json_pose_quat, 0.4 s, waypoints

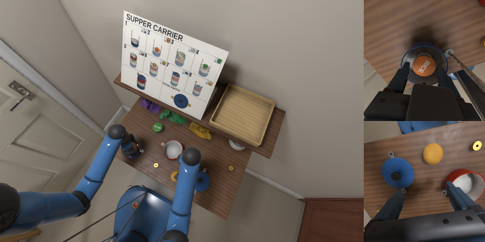R 449 -107 118, 0 0 -100, 0 100 0, 94. L 400 231 73, 0 -1 -100, -57 -82 0, 65. Base. Camera 293 -133 1037, 36 17 -92, 47 -88 2
{"right": {"position": [0.449, -0.107, 0.118], "rotation": [0.000, 0.001, 1.000, 0.000], "gripper": 0.094}, "left": {"position": [0.400, 0.231, 0.073], "rotation": [0.003, 0.953, -0.301, 0.001], "gripper": 0.065}, "base": [0.000, 0.000, 0.000]}

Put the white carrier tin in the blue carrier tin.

{"left": {"position": [0.426, 0.242, 0.112], "rotation": [0.000, 0.955, -0.296, 0.000]}}
